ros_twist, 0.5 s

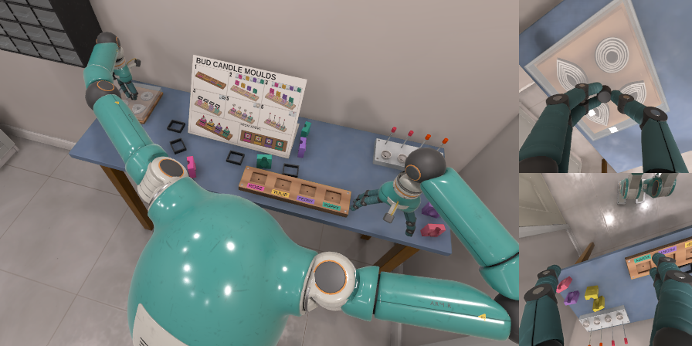R 332 -280 211, 0 0 -100, 0 100 0, 126, tips 0 -75 146, 12 74 147, -12 74 147. L 403 752 56, 2 -2 -100, -26 -97 1, 10, tips 0 15 145, 12 -13 146, -12 -13 146. Base. Camera -142 -178 929, 48 28 -83, 53 -84 3

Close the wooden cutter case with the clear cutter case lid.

right_twist: {linear: {x: 0.000, y: 0.000, z: 0.000}, angular: {x: 0.00, y: 0.00, z: 0.00}}
right_gripper: {position: 0.126}
right_thumb: {thumb_x: 0.000, thumb_y: 0.000, thumb_z: 0.000}
right_index: {index_x: 0.000, index_y: 0.000, index_z: 0.000}
right_middle: {middle_x: 0.000, middle_y: 0.000, middle_z: 0.000}
left_twist: {linear: {x: -0.001, y: 0.000, z: -0.018}, angular: {x: 0.03, y: 0.05, z: 0.00}}
left_gripper: {position: 0.000}
left_thumb: {thumb_x: 0.000, thumb_y: 0.000, thumb_z: 0.000}
left_index: {index_x: 0.000, index_y: -0.002, index_z: 0.001}
left_middle: {middle_x: 0.000, middle_y: 0.000, middle_z: 0.000}
cmd_vel: {linear: {x: 0.000, y: 0.000}, angular: {z: 0.000}}
